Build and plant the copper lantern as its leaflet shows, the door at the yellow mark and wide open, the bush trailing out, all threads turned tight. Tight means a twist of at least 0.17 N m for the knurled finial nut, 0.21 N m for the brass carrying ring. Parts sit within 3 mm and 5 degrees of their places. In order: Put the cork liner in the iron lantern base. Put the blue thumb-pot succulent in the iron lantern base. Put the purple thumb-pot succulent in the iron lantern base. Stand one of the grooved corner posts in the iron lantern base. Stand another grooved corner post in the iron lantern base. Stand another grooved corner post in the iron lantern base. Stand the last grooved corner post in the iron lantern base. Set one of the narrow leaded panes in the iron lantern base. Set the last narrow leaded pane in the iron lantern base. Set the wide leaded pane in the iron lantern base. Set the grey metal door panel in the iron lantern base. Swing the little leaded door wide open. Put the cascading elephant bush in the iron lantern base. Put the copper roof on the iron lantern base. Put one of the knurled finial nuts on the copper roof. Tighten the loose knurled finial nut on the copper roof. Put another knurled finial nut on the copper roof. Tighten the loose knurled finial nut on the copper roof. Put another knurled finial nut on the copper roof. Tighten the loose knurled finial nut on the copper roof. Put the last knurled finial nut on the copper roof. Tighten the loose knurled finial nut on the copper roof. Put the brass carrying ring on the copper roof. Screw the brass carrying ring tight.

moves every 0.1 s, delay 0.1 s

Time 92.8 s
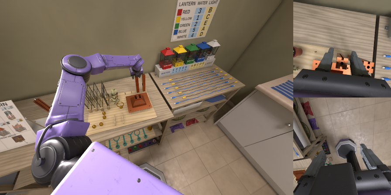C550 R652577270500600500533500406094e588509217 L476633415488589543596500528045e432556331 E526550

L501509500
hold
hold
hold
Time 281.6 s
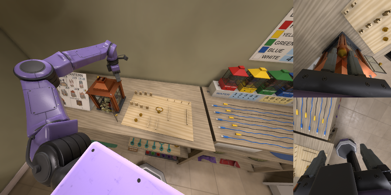C550 R652576271500600500533500406094e588509218 L446618392500600500550500413030e406554318 E526550

L500500500500428500500
L500500500500428500500
L500500500500429500500
L500500500500429500500
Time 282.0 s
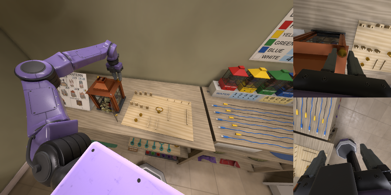C550 R652576271500600500533500406094e588509218 L446618392500600500599500484030e405555319 E526550

L500500500500429500500
L500500500500428500500
L500499499500428500500
L500499499500428500500
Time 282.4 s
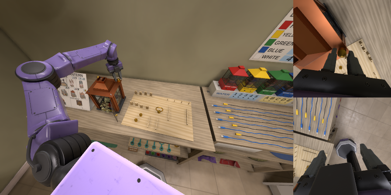C550 R652576271500600500533500406094e588509218 L446618392500600500575500566030e405555319 E526550

L500500499500428500500
L500500500500428500500
L500500500500429500500
L500501500500429500500
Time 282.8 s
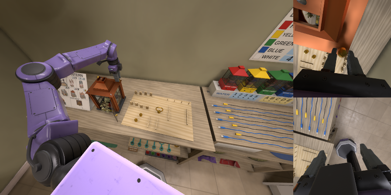C550 R652576271500600500533500406094e588509218 L446618391500600500496500600030e405556319 E526550

L500504500500428500500
L500506500500428500500
L500506500500432499500
L500505500500453499500
